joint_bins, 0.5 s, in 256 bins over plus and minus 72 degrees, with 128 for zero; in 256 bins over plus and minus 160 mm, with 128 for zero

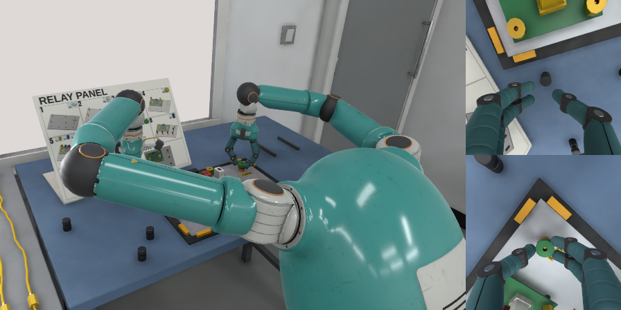R joints 115 47 -64 97 94 -100 -147, 503 -45 40, -1 1 -100, -73 -68 0, 22, tips 0 -20 146, 12 19 147, -12 20 147. L joints 118 90 -78 104 104 -91 21, 505 328 62, 1 -1 -100, -94 33 -1, 24, tips 0 22 146, 12 -20 146, -12 -20 147. Torso joints 351. Base. Camera -335 650 623, 70 -55 -46, -58 -81 8

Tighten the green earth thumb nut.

127 128 128 129 127 128 124 5 128 147 119 128 113 122 128 114 122 128 128 128 128 128 128 128 49 128 128 128 128 128 128 128 128 128 128 128 128 128
